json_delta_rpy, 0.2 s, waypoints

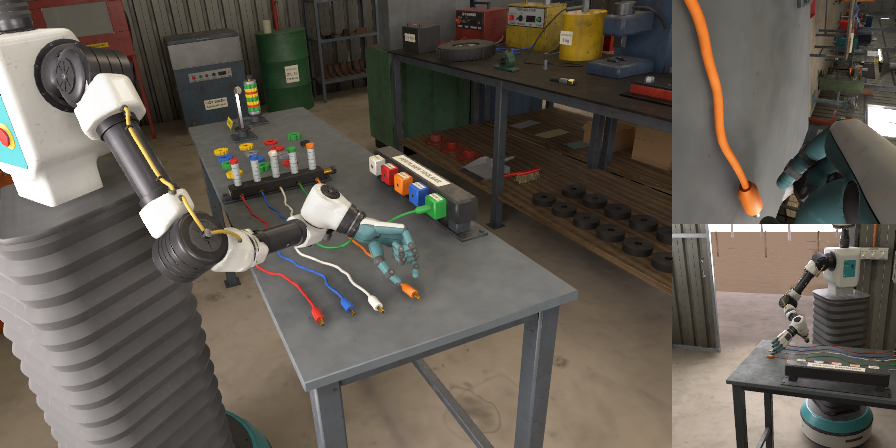R 303 -602 900, -35 -67 -65, 89 -45 0, 14, tips 16 26 124, 15 68 125, 6 43 74, -10 40 66, -21 39 60. Base. Camera -476 -1048 1474, 70 55 -44, 58 -81 -9

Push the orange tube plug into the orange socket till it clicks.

{"arm": {"position": {"x": 0.7, "y": 1.1, "z": -16.5}, "rotation": {"roll": 0.0, "pitch": -0.1, "yaw": -0.4}, "grip": 0.14, "thumb": {"thumb_x": 0.2, "thumb_y": 0.4, "thumb_z": 0.0}, "index": {"index_x": -0.5, "index_y": -0.3, "index_z": -0.3}, "middle": {"middle_x": -0.1, "middle_y": 0.2, "middle_z": 0.3}, "ring": {"ring_x": 0.0, "ring_y": 0.0, "ring_z": -0.7}, "little": {"little_x": 0.2, "little_y": -0.1, "little_z": 0.0}}, "base": {"forward": -0.1, "left": 0.0, "turn_left": 0.0}}
